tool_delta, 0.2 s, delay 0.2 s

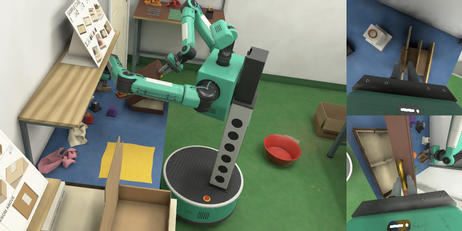R 64 1029 1758, -66 75 4, -75 -66 4, 16. L -319 1192 1774, -34 94 -5, -15 0 99, 19. Base. Camera 2007, 8 61 79, 99 -13 0

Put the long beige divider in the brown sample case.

R500500500500500500499 L500500498500500500481
